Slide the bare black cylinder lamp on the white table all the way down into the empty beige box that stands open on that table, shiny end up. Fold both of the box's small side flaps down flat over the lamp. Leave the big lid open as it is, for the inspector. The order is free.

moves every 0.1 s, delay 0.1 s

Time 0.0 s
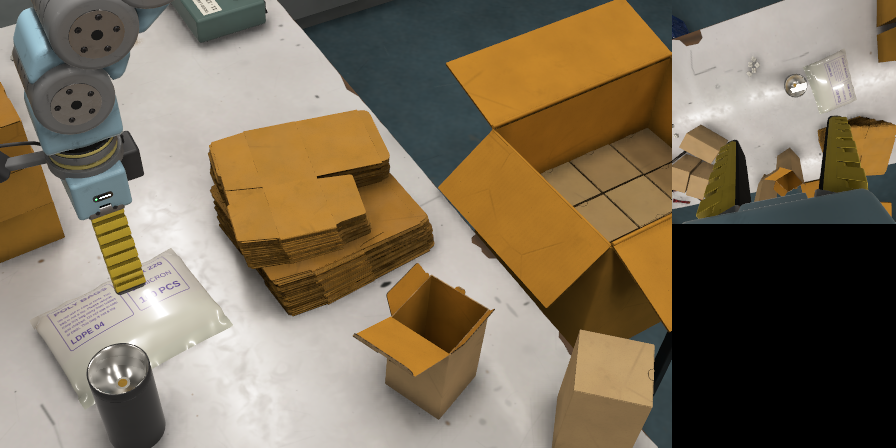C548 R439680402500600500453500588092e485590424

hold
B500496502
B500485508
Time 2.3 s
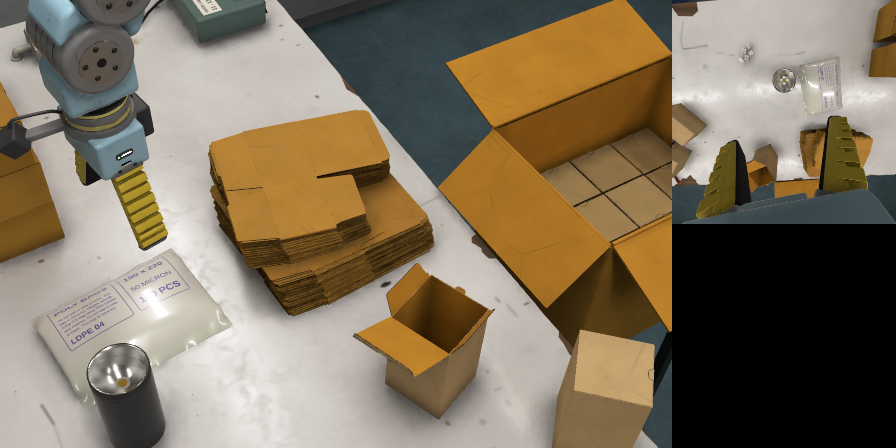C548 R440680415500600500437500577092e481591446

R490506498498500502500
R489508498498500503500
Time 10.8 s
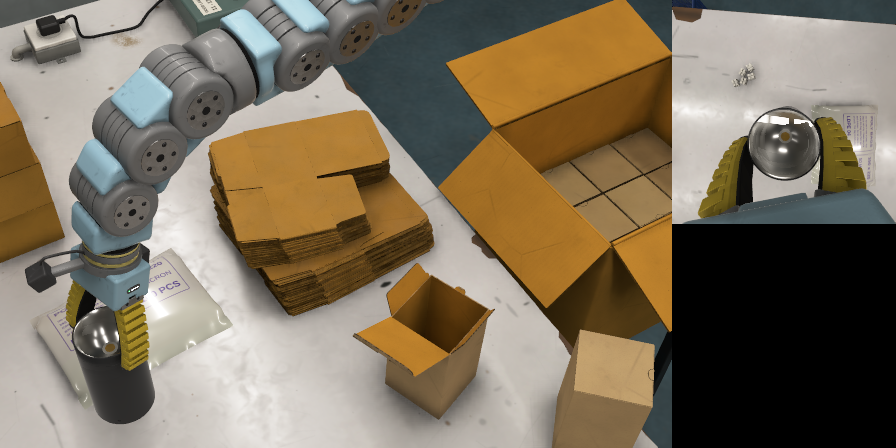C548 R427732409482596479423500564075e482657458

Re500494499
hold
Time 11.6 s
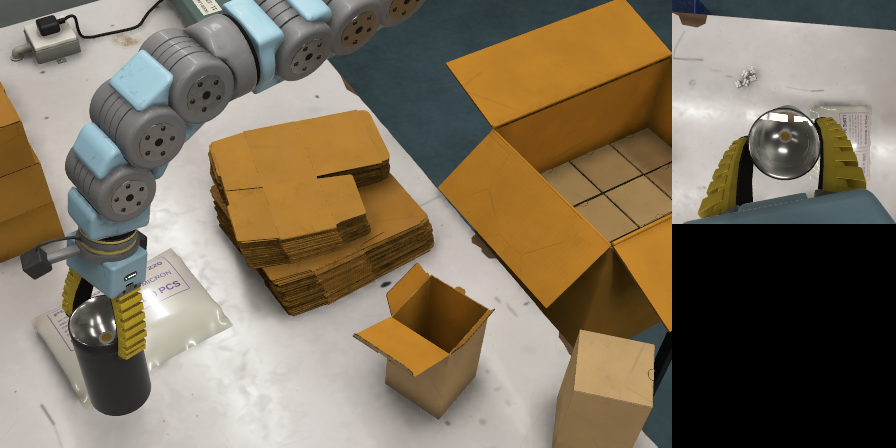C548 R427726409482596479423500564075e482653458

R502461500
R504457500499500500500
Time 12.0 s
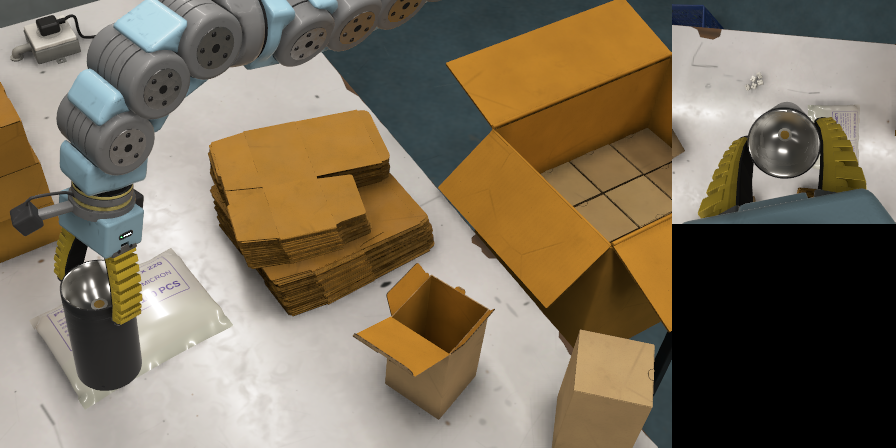C548 R429708410482596478423500564075e483651462

R527468506e508491512
R534475506e512489516
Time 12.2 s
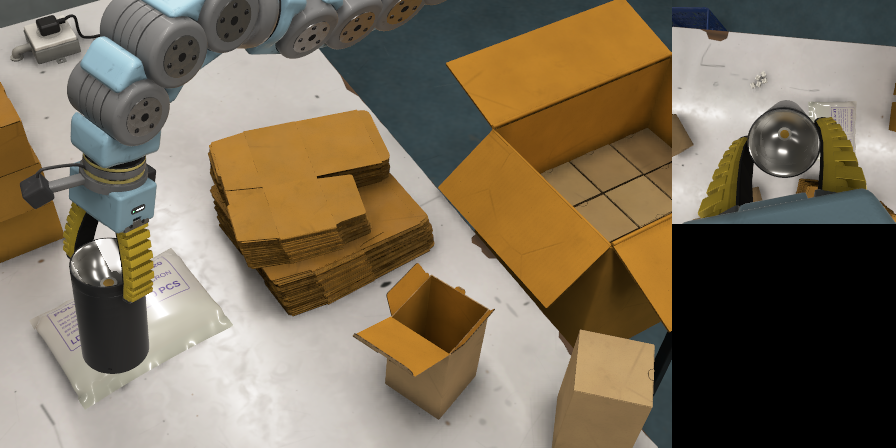C548 R434699411481596478423500564075e484650465

R540482506e513492520
R543488508e509498524
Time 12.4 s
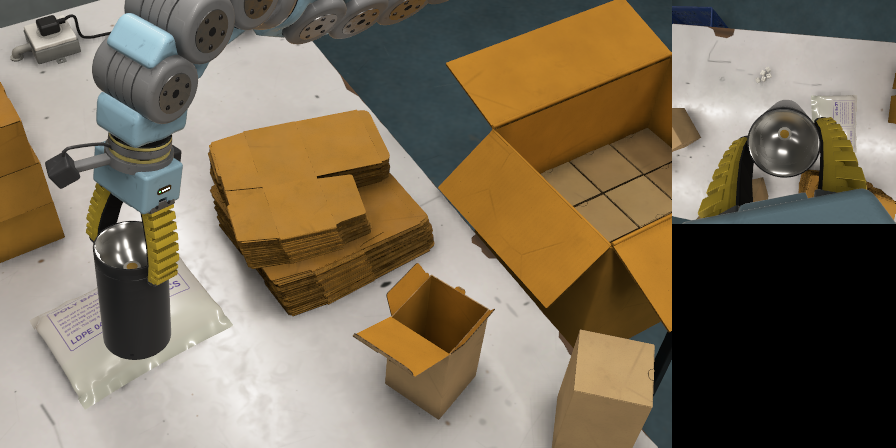C548 R442694412481596478423500564075e486648469

R545495508e505503522
R545499508
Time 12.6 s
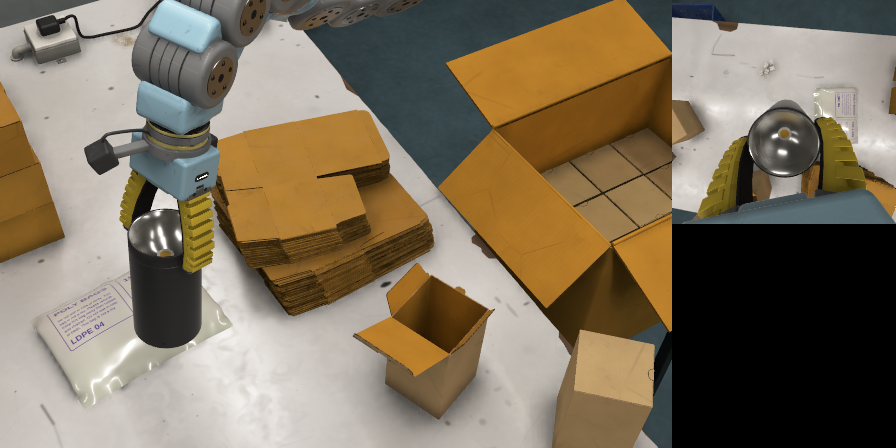C548 R452692414480596478423499564075e489648475

R545501509
R544500509500499498500
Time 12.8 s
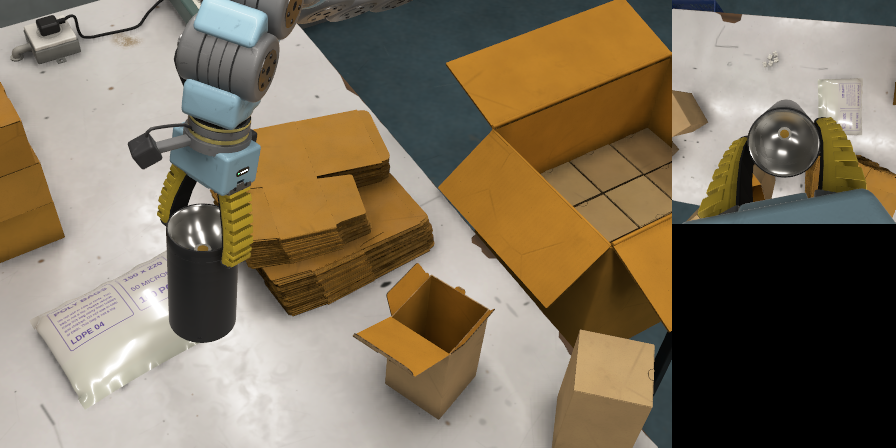C548 R462692416480596478423499564075e490650480

R544501508
R546502508
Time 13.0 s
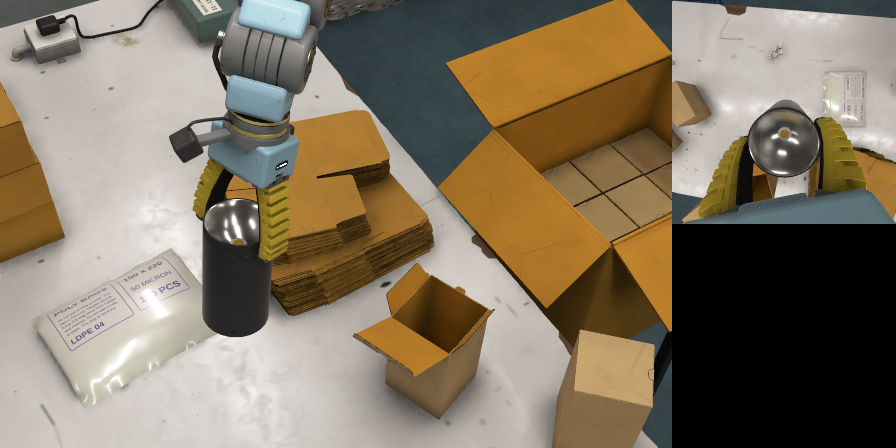C548 R472692418481596478423499564075e491651483

R545500508
R545499508
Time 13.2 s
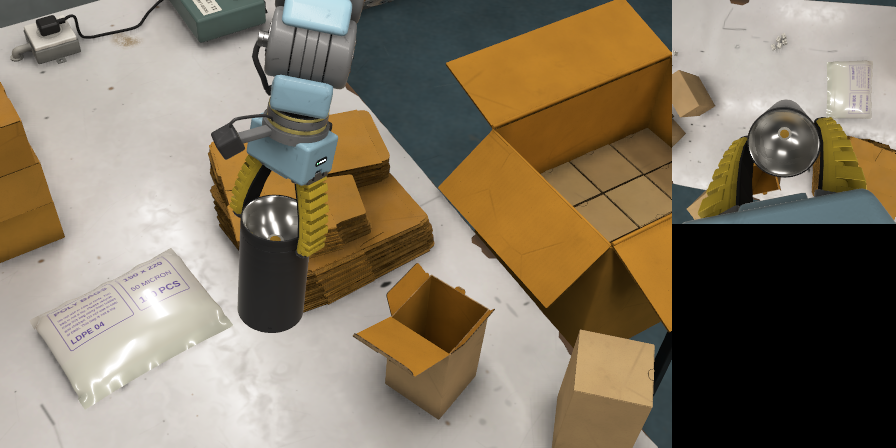C548 R482692420481596478423499563075e493652486

R545501509
R546501508
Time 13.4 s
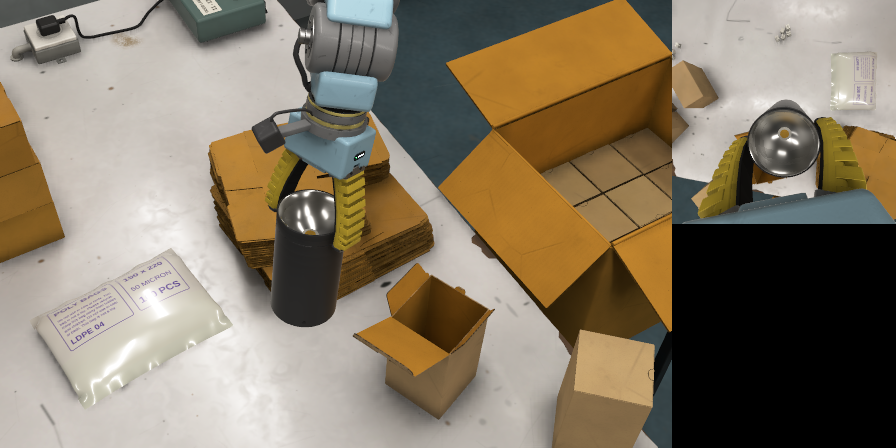C548 R492692422481596478423499563075e495650488

R546500508
R545500507
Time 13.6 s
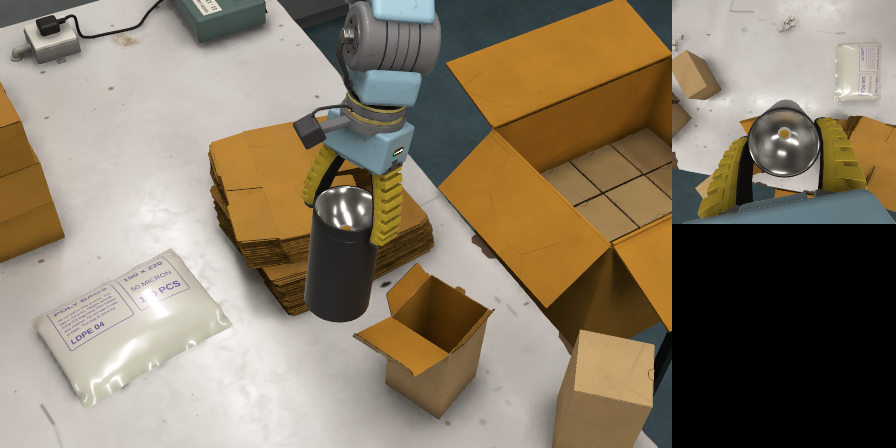C548 R503693424481596478423499563075e497648489

R544505508
R543511507
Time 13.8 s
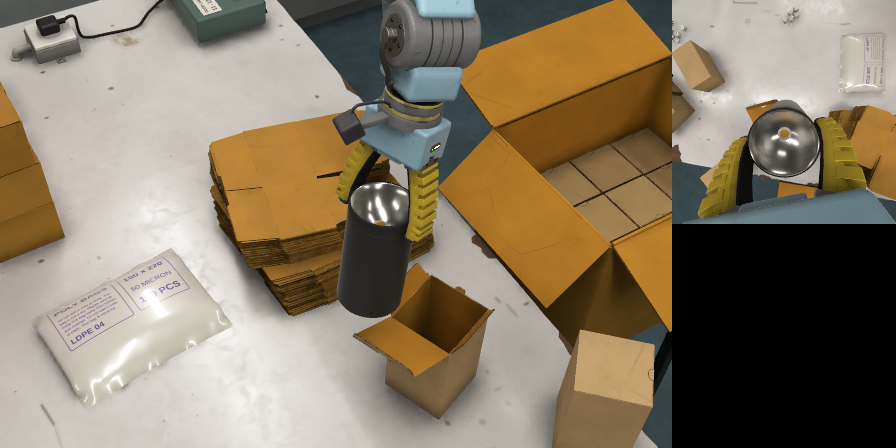C548 R512693425481596478423499563075e499647488

R538515506
R532516506
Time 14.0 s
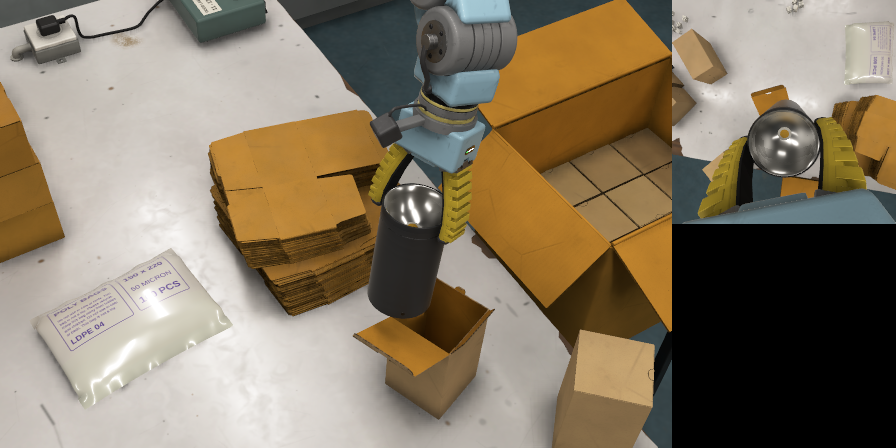C548 R521696427481596478423500564075e503647487

R524513505
R515508502
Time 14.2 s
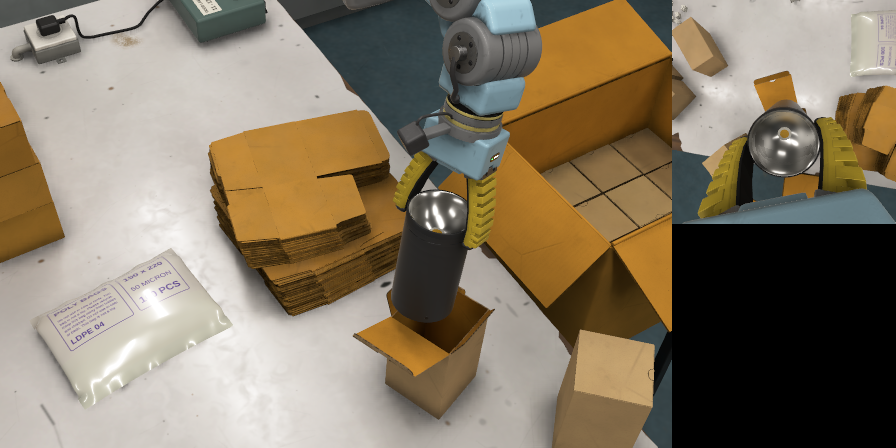C548 R528700428482596478423500563075e506650487

R507503500
hold
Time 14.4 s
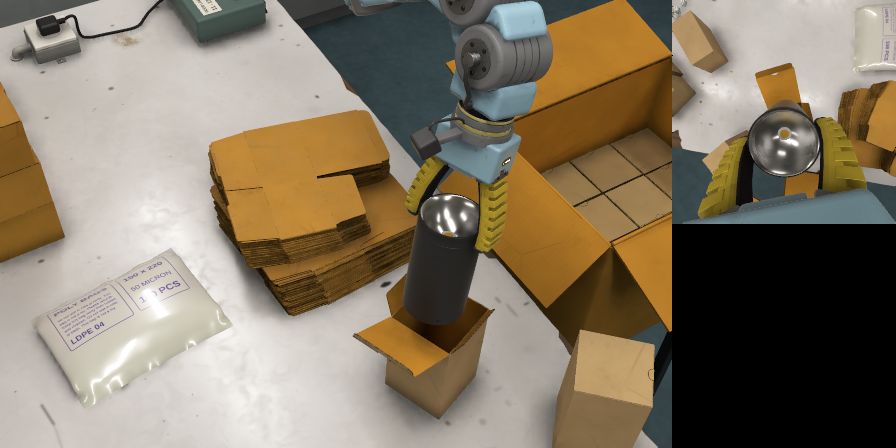C548 R531702429482596478423500563075e508652486

hold
R500499500
hold
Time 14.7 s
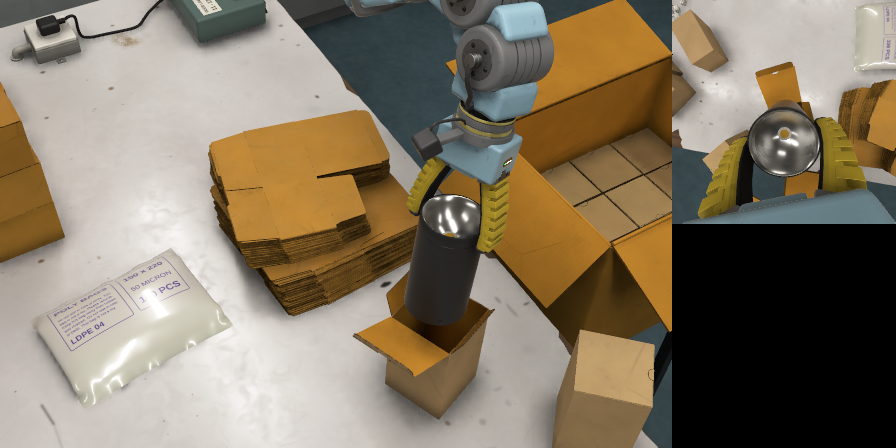C548 R531702429483596478423500563075e508652486

hold
R501500500
hold
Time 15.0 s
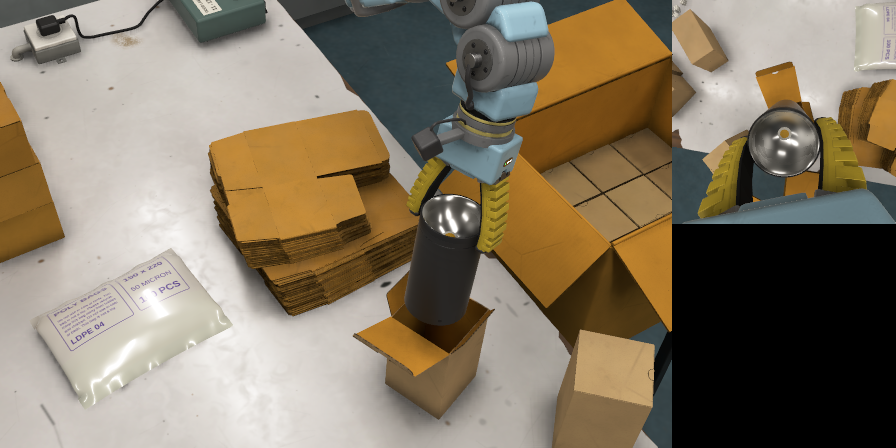C548 R531702429482596478423500563075e508652486

hold
hold
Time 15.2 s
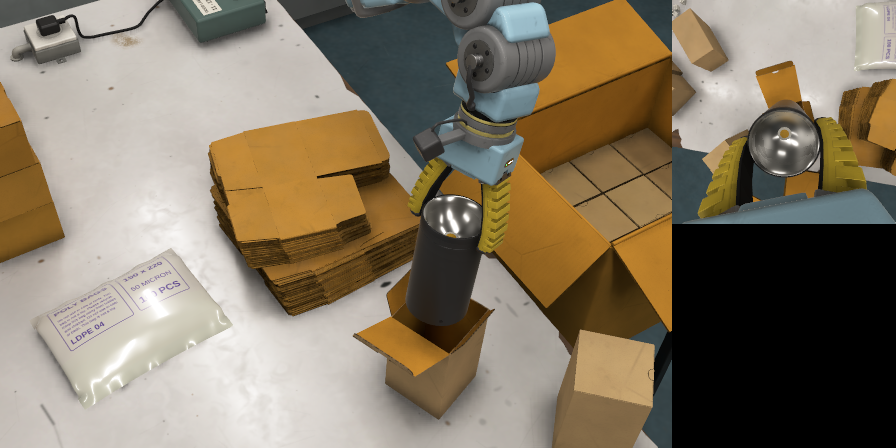C548 R531702429482596478423500563075e509652486

R500501501503500498500
R499504501506499496500
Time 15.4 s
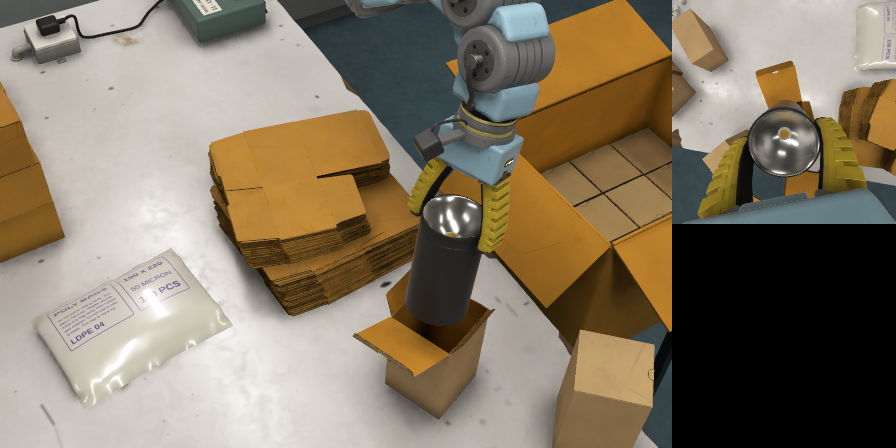C548 R531702429483596479423500563075e508652486

R500508500506499496500e499500496
R501511501504500497500e501503498
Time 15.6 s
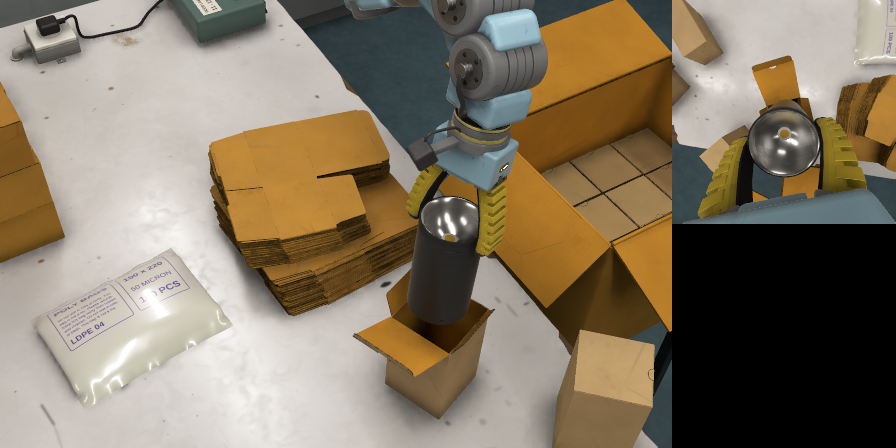C548 R531704429487598484422500563075e508652485

R501512501502500498500e502508501
R500511501e502511503
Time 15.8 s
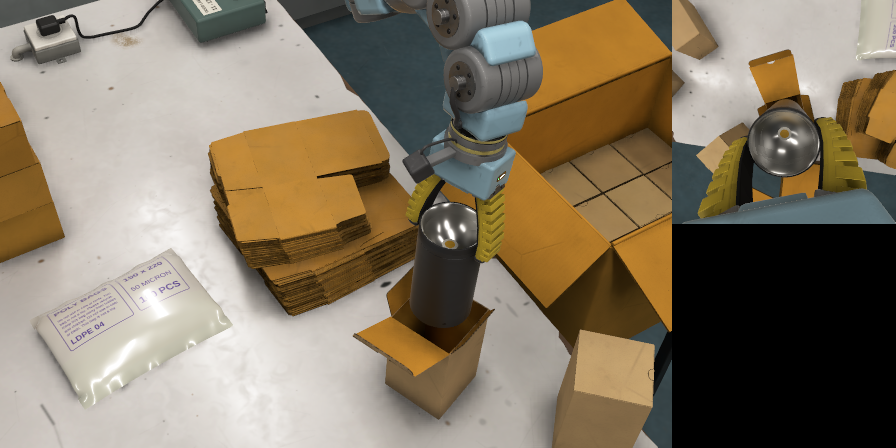C548 R531707429489599487422500563075e508653484

R500506501
hold
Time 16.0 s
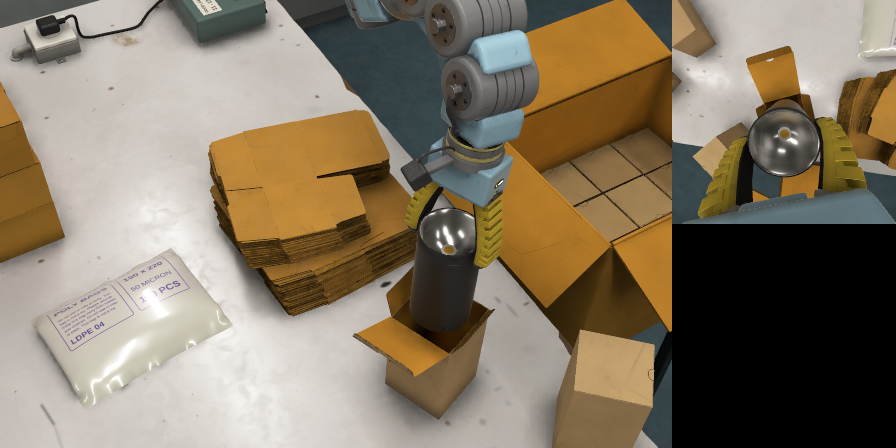C548 R531709429490599487422500563075e509655485

hold
hold
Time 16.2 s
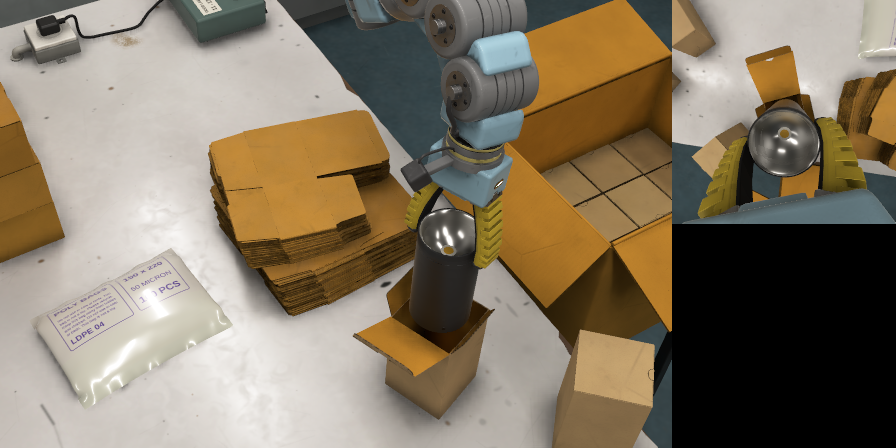C548 R531709429489599487422500563075e509656485

R500507500e504511500
R501517500501501500500e507518501
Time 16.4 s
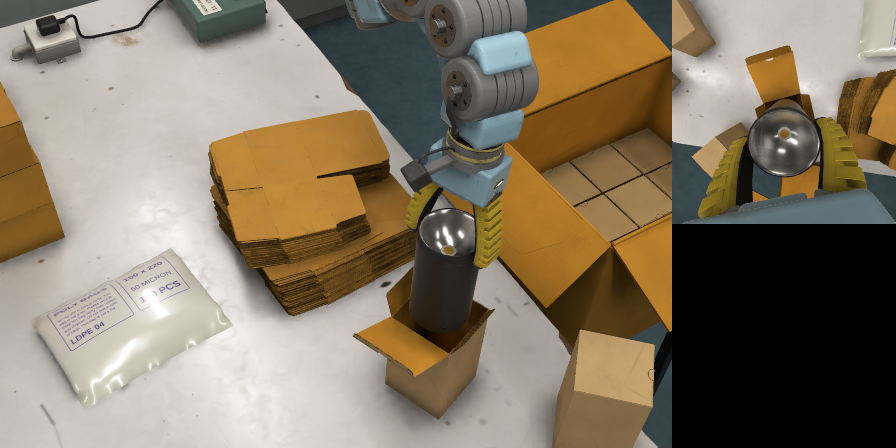C548 R531710429489599487422500563075e509656485

R502524501
R500526499
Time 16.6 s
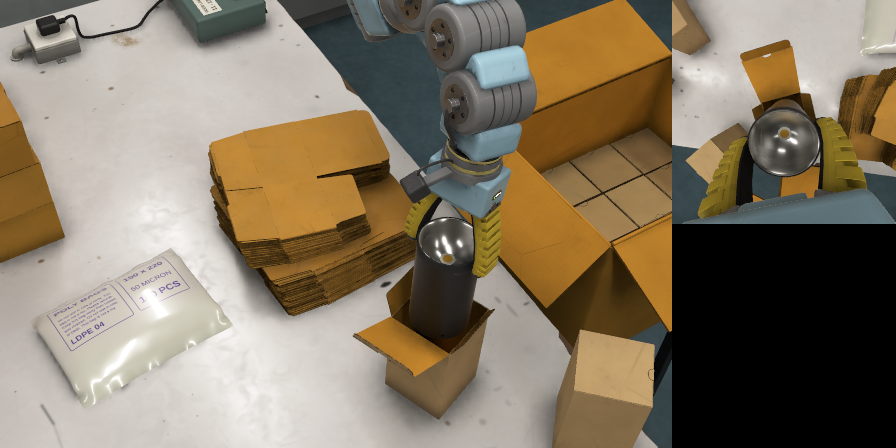C548 R531715429490599488423499563075e510660485

R499530500e508523508
R500533500e509525509
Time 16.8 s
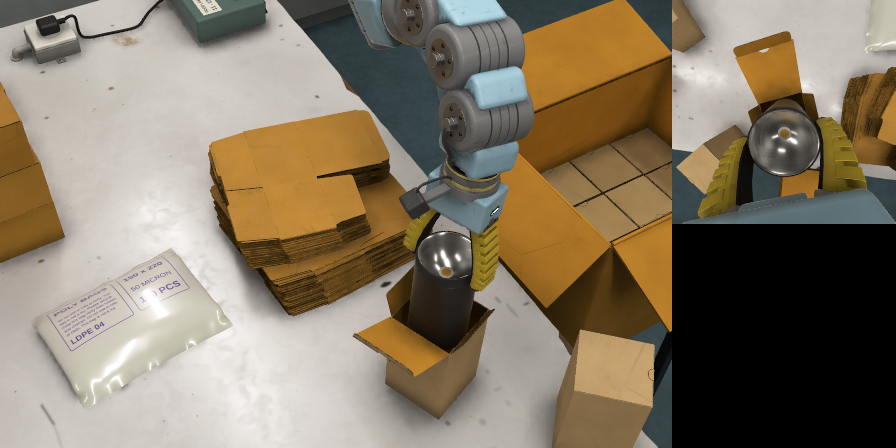C548 R531721429489599489423499563075e512663486

R501533500
R499531500
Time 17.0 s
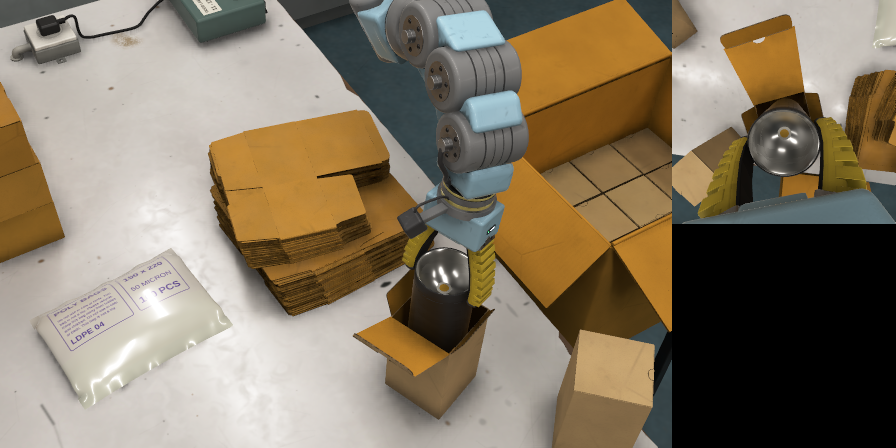C548 R531729429490599489423499563075e514670488

R499528501
R500523500
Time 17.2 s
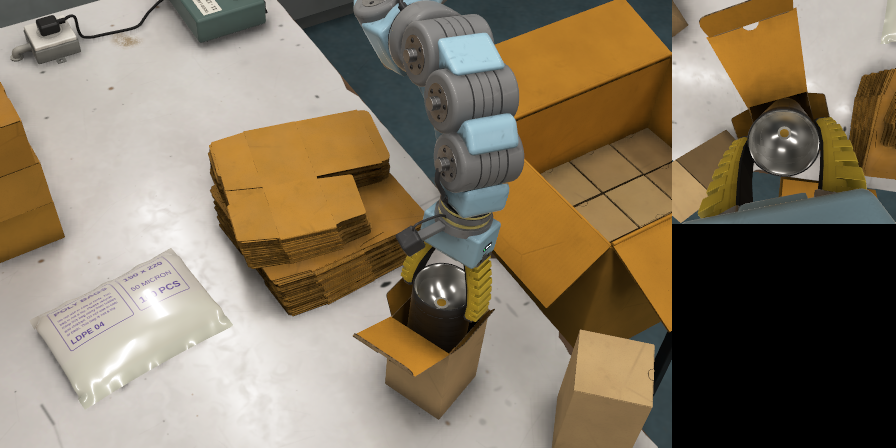C548 R531737429490599489423499564075e515673489

R501517499
R500513500
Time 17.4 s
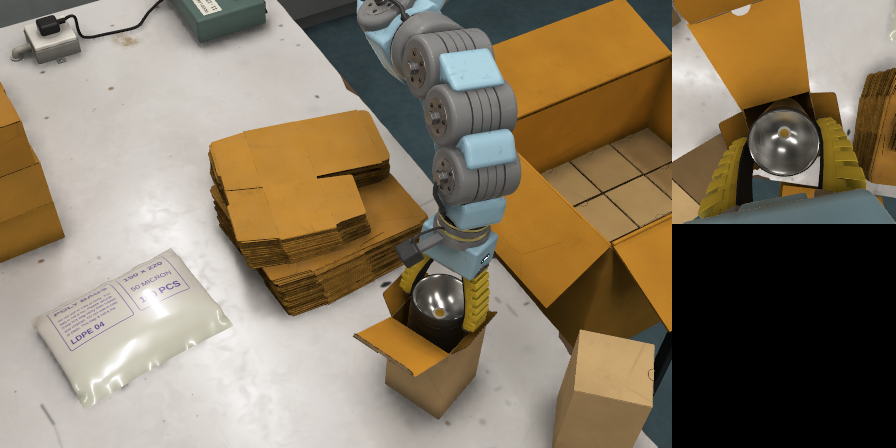C548 R531742429490599488423499563075e517676490

R499508501
R499504501500500500510
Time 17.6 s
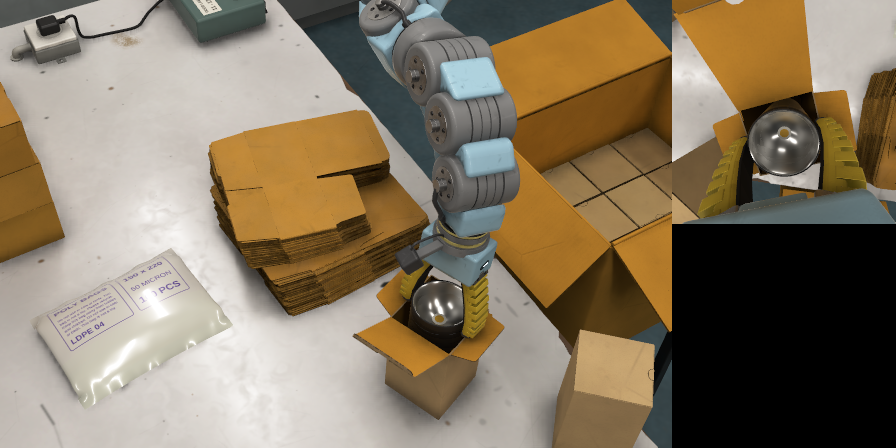C548 R531744429490599488423500563075e517678490

R500503501500500500503
hold
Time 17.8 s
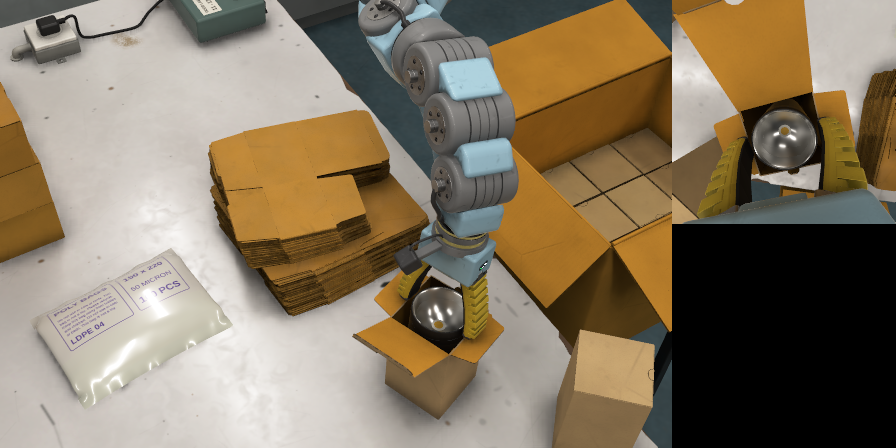C548 R531744429490599488423500563085e517678491

hold
hold
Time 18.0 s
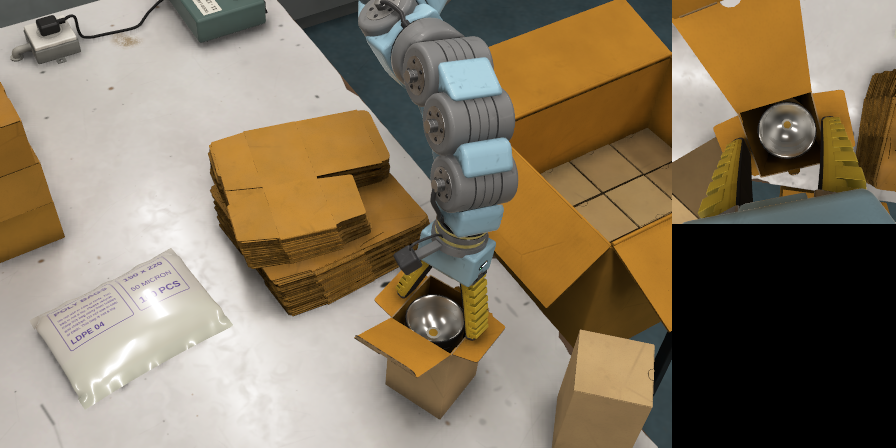C548 R531744429490599487423500563083e517678491

hold
hold
R499497502501493500500
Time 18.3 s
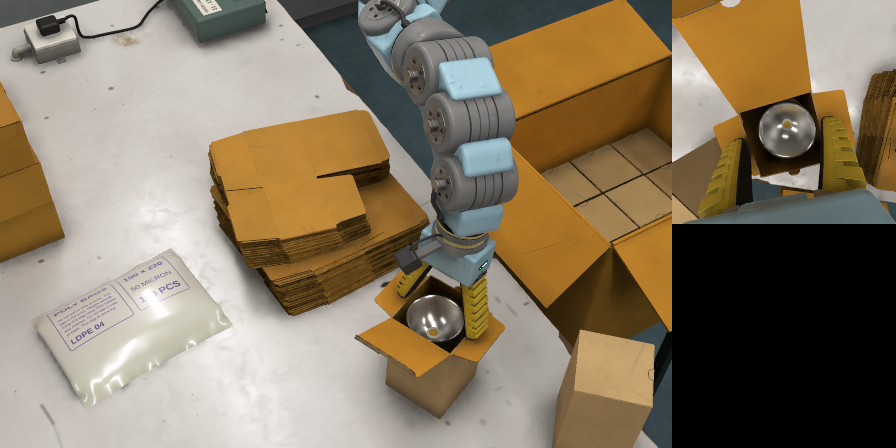C548 R531744429490599487423500563083e517678491

R497491503502485499490
R493485503502477499460e492497505
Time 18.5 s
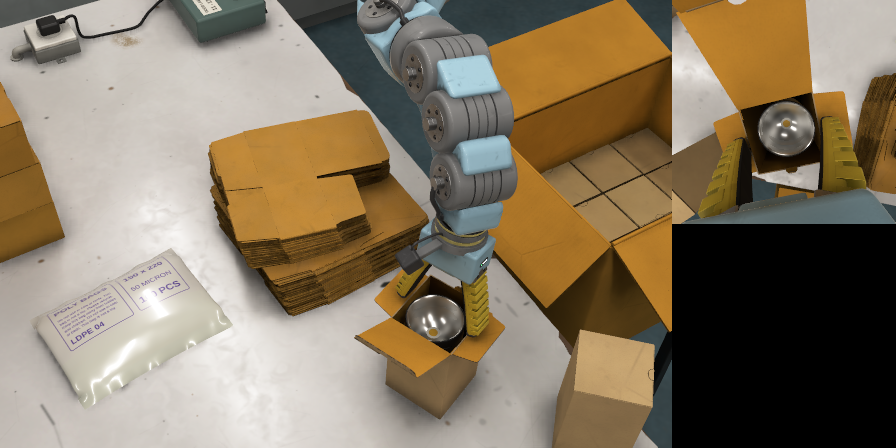C548 R531743430491599488418500557082e517678491

R490483505503469499460e489496506
R488487508504466499460
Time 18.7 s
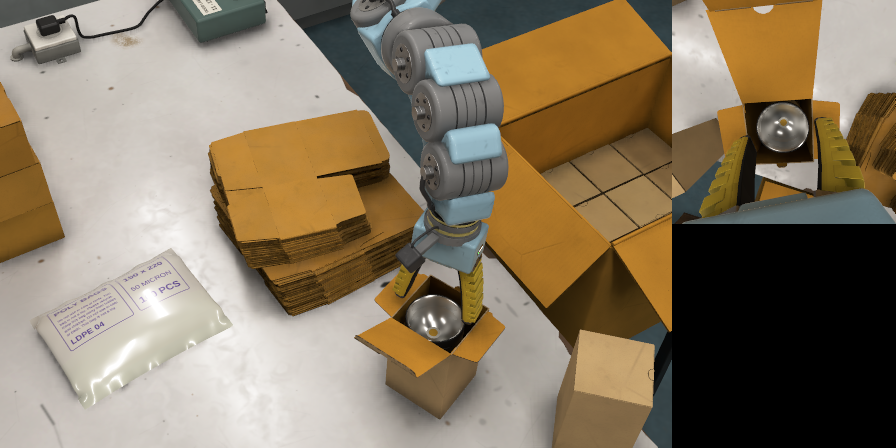C548 R529739431494599488408499540064e515677492

R485490509504465499475e487495505
R483493511504465499500
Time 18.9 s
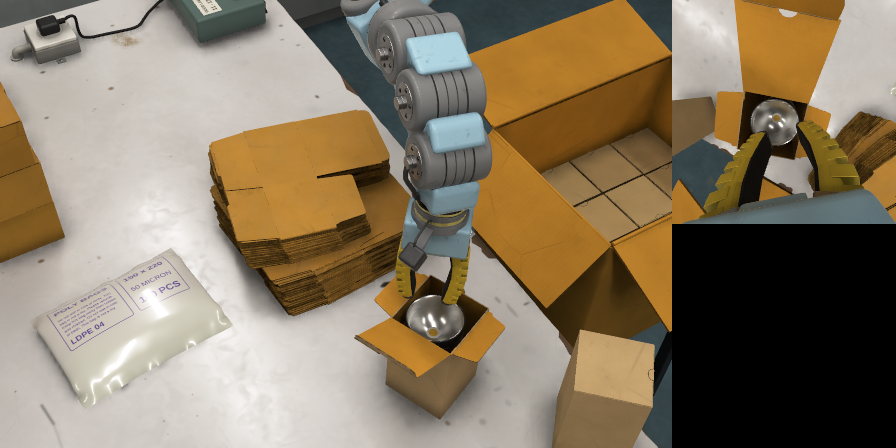C548 R526737433498599490401499514031e511675493

R482497513504465500500
R481499515504464501500e490499509
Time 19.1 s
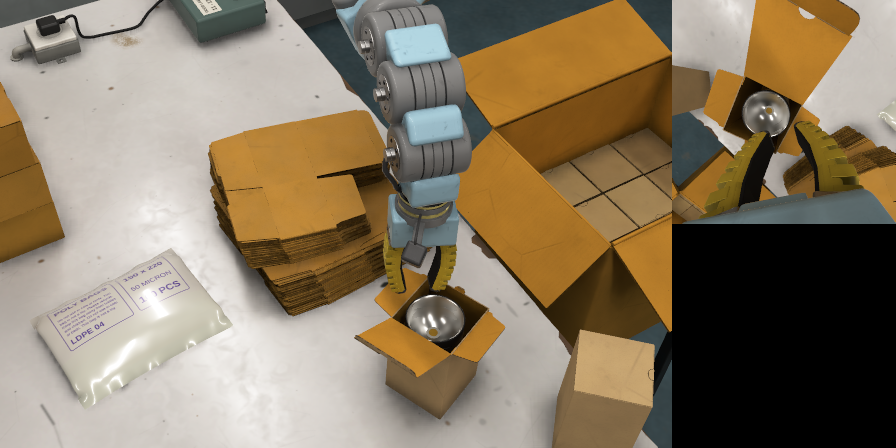C548 R522735435501600492401500487031e508674495

R479501517504464501500
R479502516504466502500
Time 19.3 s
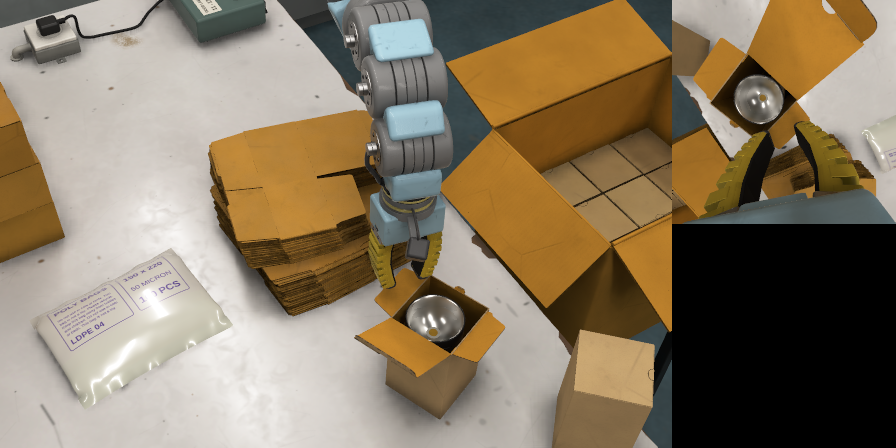C548 R518735439502600495408500460031e506673497

R481501515503468502500e494500508
R485500512502474502500e496502508
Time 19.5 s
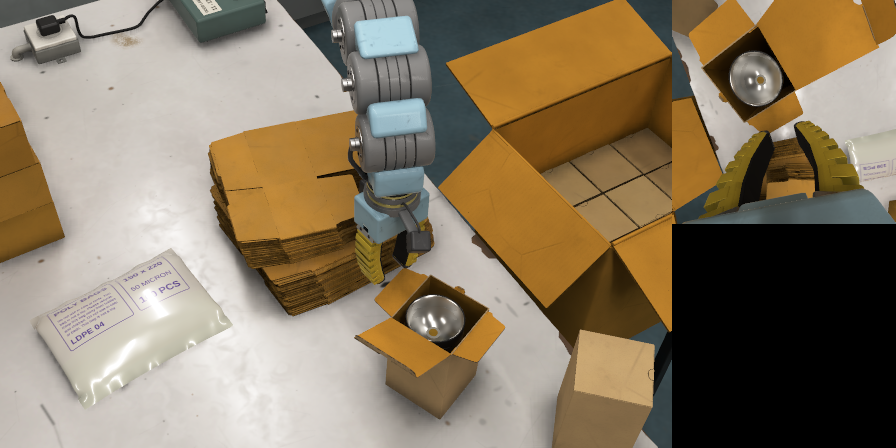C548 R513736442501600498422500437031e504672499

R489501508502482501500
R494501504501490501500
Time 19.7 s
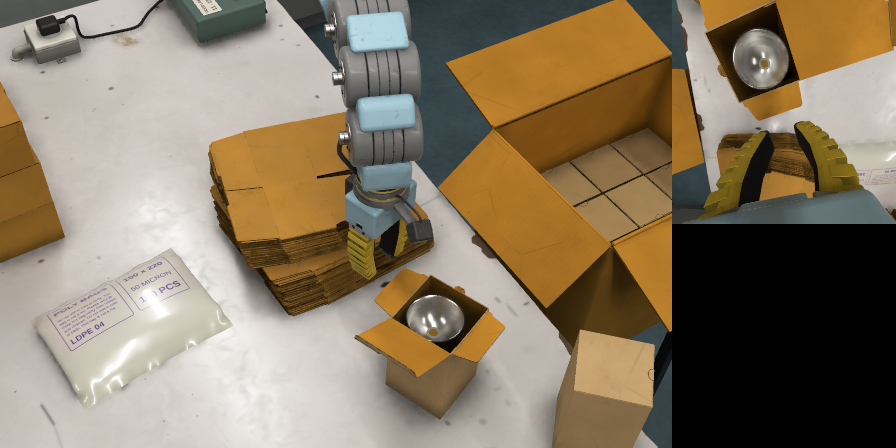C548 R510736445500600500434500425031e503673501

hold
hold
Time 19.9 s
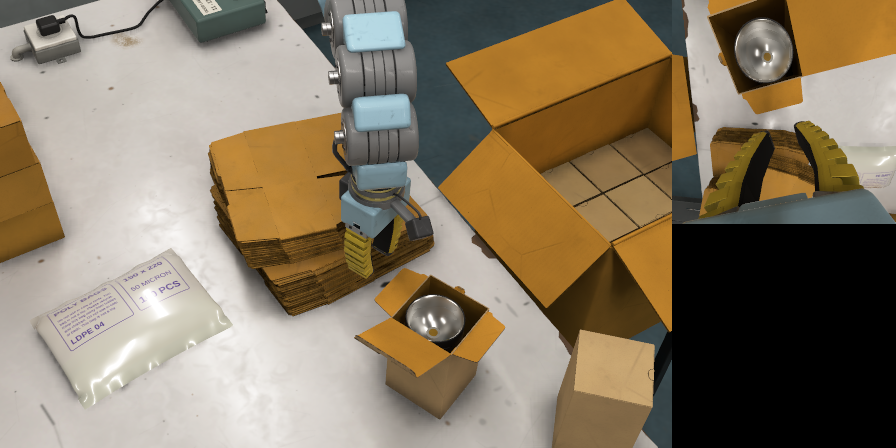C548 R509736446500600500439500421031e502672502

hold
R500520499
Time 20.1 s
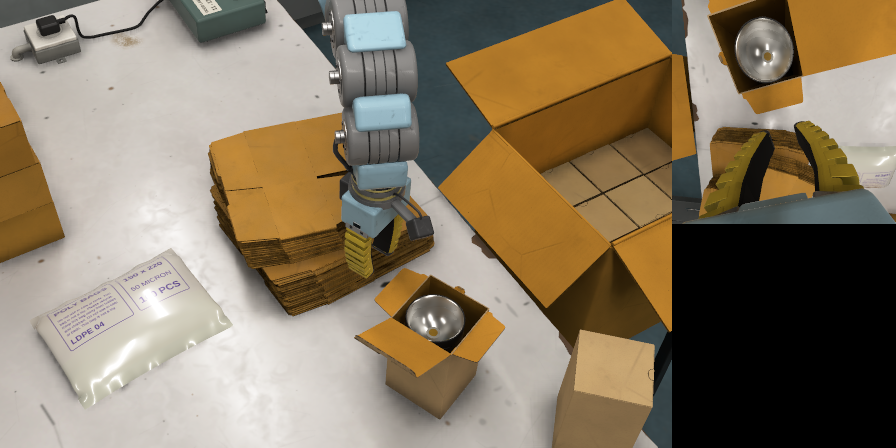C548 R509736446500600500439500421031e502672502

R501539499
R503539500500501500500
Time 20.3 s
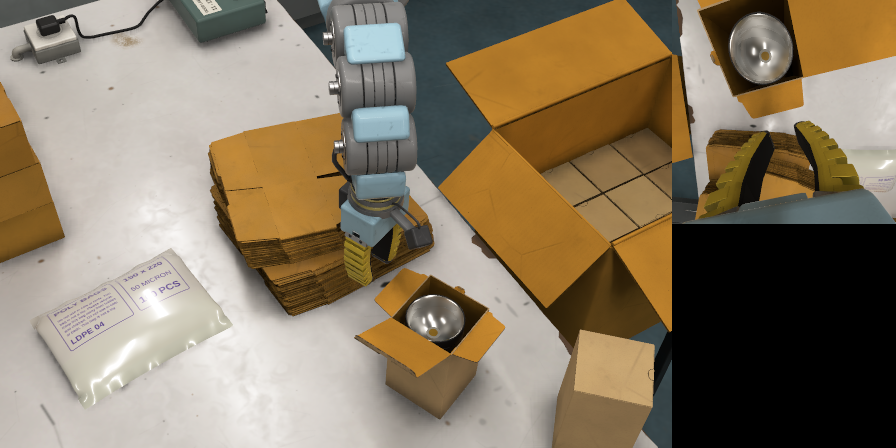C548 R509742445500600500439500421031e503674502

R503528497
R505508496
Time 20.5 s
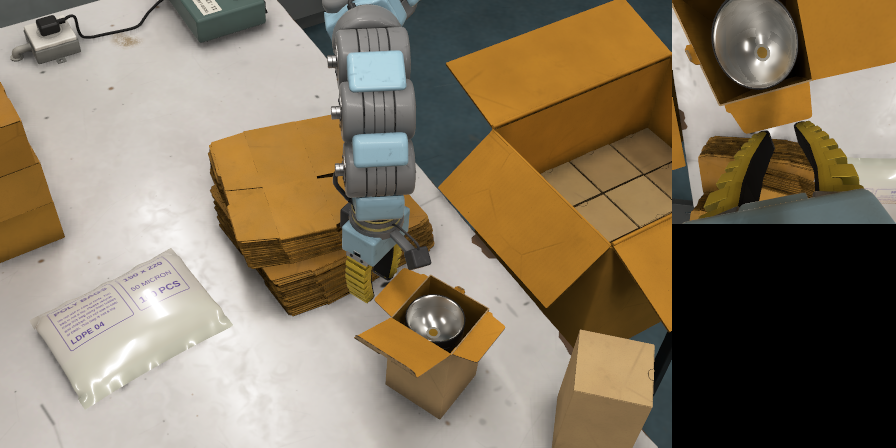C548 R510750445501600501438501422031e505679501

R507488496
R506480495
